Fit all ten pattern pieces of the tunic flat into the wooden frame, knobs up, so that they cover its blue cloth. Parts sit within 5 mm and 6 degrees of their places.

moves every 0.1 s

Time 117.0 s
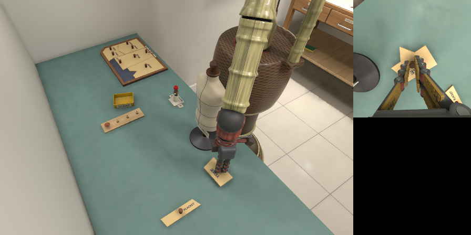C549 R540702366501600500507500400012e557544418

R480471503
R461471505
R444476507
R429484510
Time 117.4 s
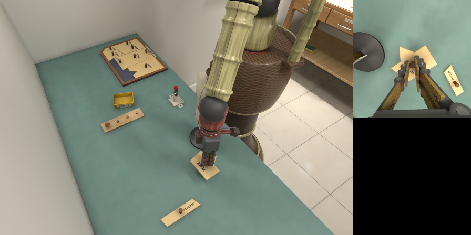C549 R523692367502600499507499400012e551538424

R423492513
R422497518500501501500
R424498520500501502500
R428498524
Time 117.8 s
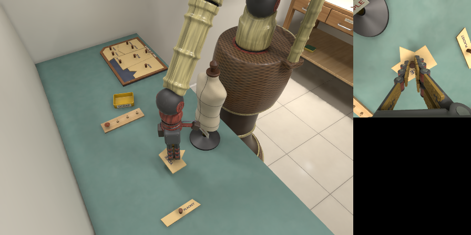C549 R492692374502600500506499400012e535542429

R431498525
R435498529500501501500
R438498531
R443498534500501501500
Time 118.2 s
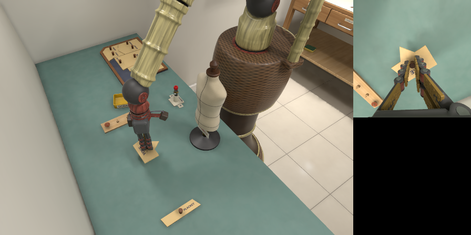C549 R466691385502600499505499400012e521546436

R446498536
R451498539501501501500
R453498542
R458499545500502501500
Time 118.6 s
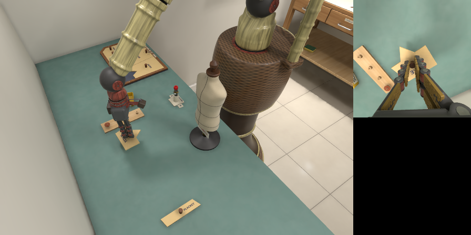C549 R448692398502600500504500400012e510550444

R461498547
R466498550500502501500
R469498553
R472498556501501501500
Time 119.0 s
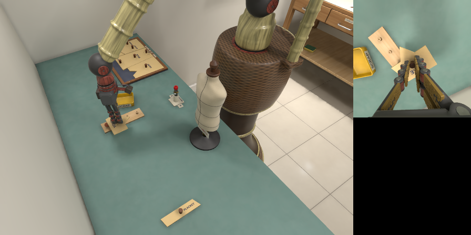C549 R432692420501600499501499400012e502551455

R475498559
R480498561501501500500
R483498564
R488498567500501500500
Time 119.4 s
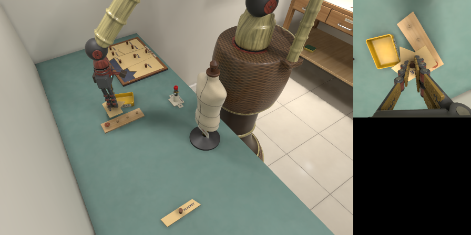C549 R424691445501600499500499400012e498550468

R491499570500501501500
R495499572501501501500
R498498574
R502498577501501500500
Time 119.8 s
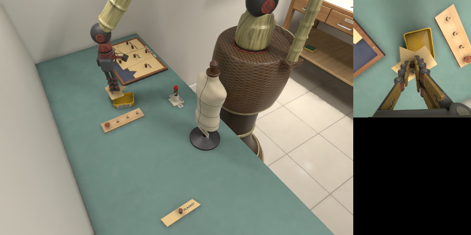C549 R422692474501600499499499400012e496548483

R506498579
R510498579
R512499576
R512500564
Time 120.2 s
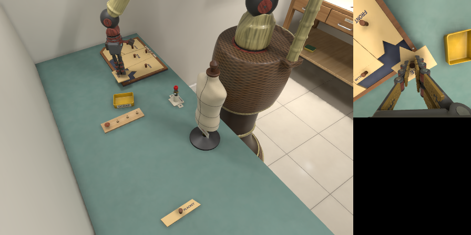C549 R425692505501600499498499400012e497545501

R511503549
R507510529
R504516513
R502519503
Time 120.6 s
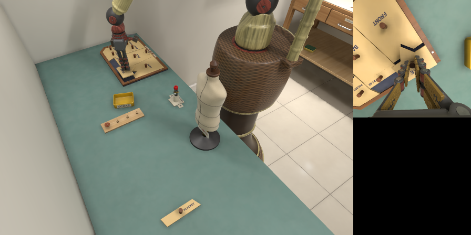C549 R428696516501600499498499400012e496547509

R501514500
R502507500
hold
hold
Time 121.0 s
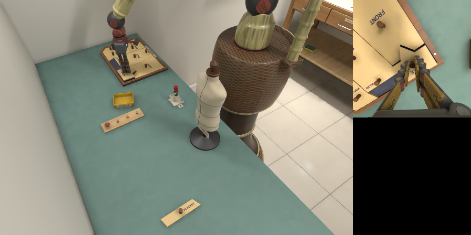C549 R428700516501600500498500400012e495550509

hold
hold
hold
R501498499
R501498498
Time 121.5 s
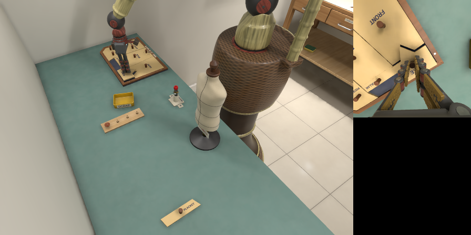C549 R428700516501600500498500400012e495550509

R502497498
hold
hold
hold
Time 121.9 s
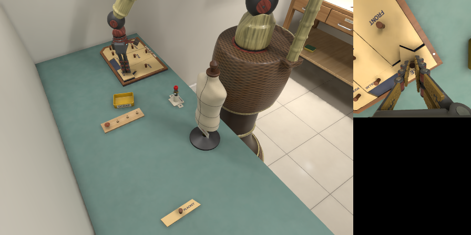C549 R428700515501600500498500400012e495550509

R501500500
R502501500500499499500
R502504500
R501505500
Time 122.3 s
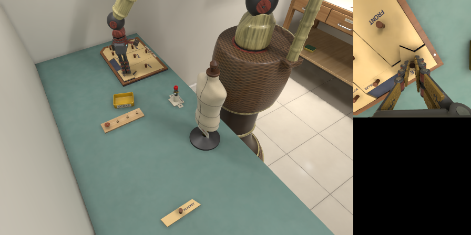C549 R428702515502600499499499400012e494551509

R501505500
R502504500
R502502500
R502501500
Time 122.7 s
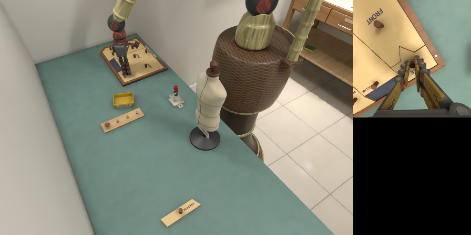C549 R428704516502600499499500400012e494553509

hold
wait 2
R501498499500499500512
R501499499
hold
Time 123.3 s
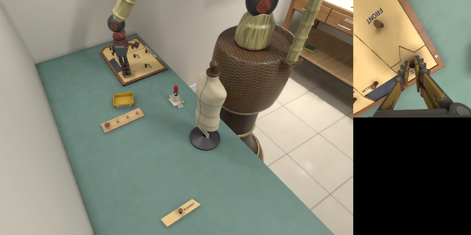C549 R428704516502600499500499400012e493553509

hold
hold
hold
hold
